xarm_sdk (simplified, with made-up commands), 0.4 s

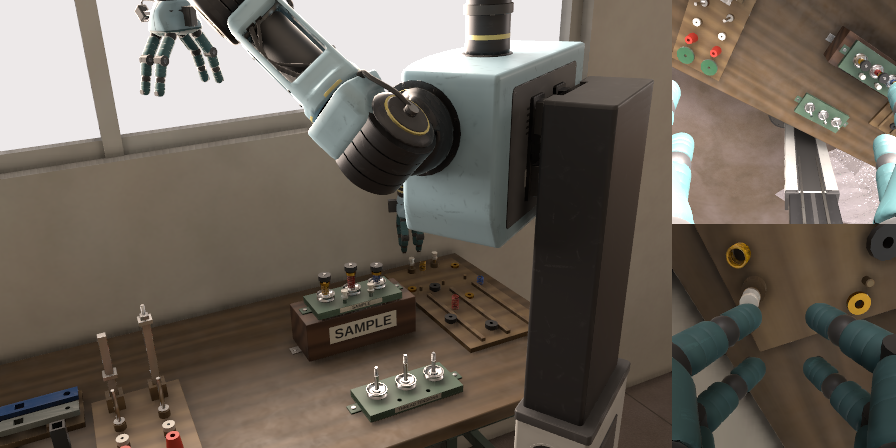R 445 -449 107, -1 1 -100, -64 77 1, 24, tips 19 -20 131, 19 20 131, -19 20 131, -19 -20 131. L 559 115 606, 0 0 -100, 0 -100 0, 112, tips 19 66 131, 19 -66 131, -19 -66 131, -19 66 131. Base. Camera -323 847 777, 57 -73 -37, -80 -59 -5
right.set_servo_cartesian([444.8, -449.5, 106.8, 179.2, -0.3, -140.0])
right.set_gripper_position(179)
right.move_thumb(18.6, -19.9, 131.0)
right.move_index(18.6, 19.9, 131.0)
right.move_middle(-18.6, 20.0, 131.4)
right.move_ring(-18.6, -19.8, 131.3)
left.set_servo_cartesian([559.4, 114.5, 606.3, -179.9, 0.0, 0.0])
left.set_gripper_position(850)
left.move_thumb(18.6, 66.1, 131.0)
left.move_index(18.6, -66.1, 131.0)
left.move_middle(-18.6, -66.1, 131.0)
left.move_ring(-18.6, 66.1, 131.0)
base.move(0.0, 0.0, 0.0)

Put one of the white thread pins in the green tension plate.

right.set_servo_cartesian([467.7, -462.8, 83.3, 179.8, -0.2, -135.5])
right.set_gripper_position(178)
right.move_thumb(18.6, -19.4, 131.1)
right.move_index(18.6, 20.2, 131.4)
right.move_middle(-18.6, 19.9, 131.5)
right.move_ring(-18.6, -19.7, 131.3)
left.set_servo_cartesian([559.4, 114.6, 606.2, -179.9, 0.1, 0.0])
base.move(0.1, 0.0, 0.0)
